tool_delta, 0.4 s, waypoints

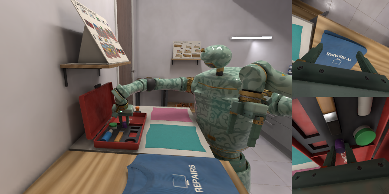R -121 378 884, 3 93 36, -100 0 10, 26. L 316 260 500, -17 98 -11, 11 -9 -99, 96. Base. Camera 427, 0 24 97, 100 -1 0

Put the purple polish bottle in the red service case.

R500500501500500500510 L500500500 B500500500
